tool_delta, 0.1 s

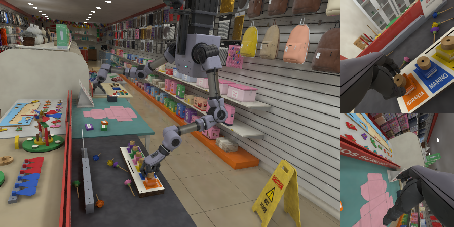R -593 417 1981, 15 82 56, -86 -16 48, 96, tips 15 -12 123, 26 105 124, 5 106 125, -16 106 122, -40 102 103. L -52 650 1051, 1 100 1, 96 -1 29, 39, tips 15 -20 125, 23 -74 125, 5 -74 125, -11 -40 66, -27 -38 59. Base. Camera 745, 2 28 96, 100 -8 0

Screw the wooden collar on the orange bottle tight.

R500500500 L501499500501499451501t500500500i500500500m500501500r500500500l500500500 B500500500
